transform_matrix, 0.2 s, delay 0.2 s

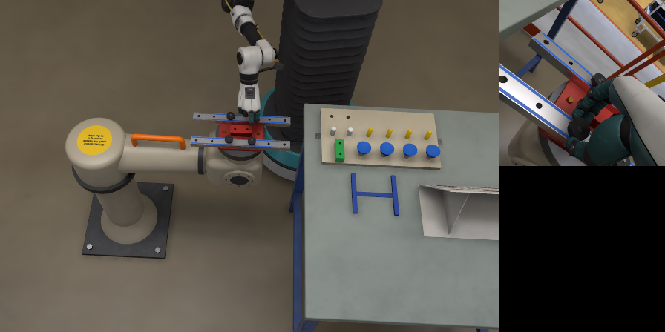R 400 -354 910, 0 1 -100, 100 -9 0, 24, tips 15 28 124, 24 66 125, 6 68 125, -10 42 57, -22 41 52. Base. Camera 1456 -541 2524, -47 8 -88, 13 99 2
matrix: 0.090 0.996 -0.001 0.400 0.996 -0.090 0.010 -0.354 0.010 -0.002 -1.000 0.910; gripper: 0.024; thumb: 0.015 0.028 0.124; index: 0.024 0.066 0.125; middle: 0.006 0.068 0.125; ring: -0.010 0.042 0.057; little: -0.022 0.041 0.052
base: 0.000 0.000 0.000

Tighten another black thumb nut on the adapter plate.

matrix: 0.819 0.574 0.002 0.401 0.574 -0.819 0.001 -0.354 0.002 0.001 -1.000 0.909; gripper: 0.008; thumb: 0.017 0.034 0.123; index: 0.023 0.061 0.124; middle: 0.006 0.063 0.123; ring: -0.010 0.043 0.057; little: -0.021 0.041 0.052
